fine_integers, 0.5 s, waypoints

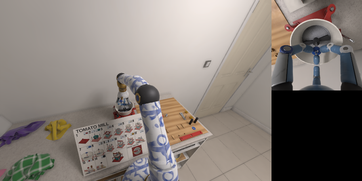R 600 53 1077, 0 1 -100, 77 64 1, 21, tips 0 -20 132, 16 8 132, -16 9 132. Base. Camera 24 125 1621, 78 -24 -57, -30 -96 0
60011,5284,107738,-13321,-28383,-150,2144,0,-1952,13180,1626,824,13211,-1614,885,13192,0,0,0

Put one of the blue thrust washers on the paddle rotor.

59982,5317,106987,-13328,-28394,-164,653,0,-1749,13076,1391,664,13085,-1321,724,13052,-1,1,0
